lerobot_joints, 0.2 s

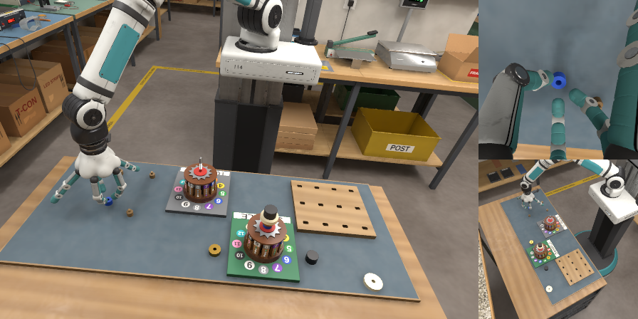R joints 38 59 83 0 38 -83, 539 -369 48, 0 0 -100, 70 72 0, 29, tips 0 -23 146, 109 -35 133, 14 18 146, -13 18 146, -113 -37 129. Torso joints 819. Base. Camera 1102 -19 639, -80 0 -60, -6 99 8
{"j1.pos": 37.6, "j2.pos": 59.1, "j3.pos": 82.7, "j4.pos": -0.1, "j5.pos": 38.2, "j6.pos": -83.3, "grip.pos": 19, "thumb_x.pos": 0.0, "thumb_y.pos": -23.1, "thumb_z.pos": 146.2, "index_x.pos": 108.8, "index_y.pos": -35.3, "index_z.pos": 132.9, "middle_x.pos": 13.6, "middle_y.pos": 18.4, "middle_z.pos": 146.5, "ring_x.pos": -13.2, "ring_y.pos": 17.9, "ring_z.pos": 146.4, "little_x.pos": -113.2, "little_y.pos": -36.6, "little_z.pos": 128.8, "t1.pos": 819.3, "forward.pos": 0.0, "left.pos": 0.0, "turn_left.pos": 0.0}

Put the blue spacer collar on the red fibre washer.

{"j1.pos": 37.6, "j2.pos": 59.7, "j3.pos": 82.5, "j4.pos": -0.1, "j5.pos": 37.8, "j6.pos": -83.3, "grip.pos": 19, "thumb_x.pos": 0.0, "thumb_y.pos": -23.1, "thumb_z.pos": 146.2, "index_x.pos": 112.6, "index_y.pos": -36.3, "index_z.pos": 129.1, "middle_x.pos": 13.8, "middle_y.pos": 18.7, "middle_z.pos": 146.6, "ring_x.pos": -13.3, "ring_y.pos": 18.3, "ring_z.pos": 146.6, "little_x.pos": -113.2, "little_y.pos": -36.7, "little_z.pos": 128.6, "t1.pos": 819.3, "forward.pos": 0.0, "left.pos": 0.1, "turn_left.pos": 0.0}
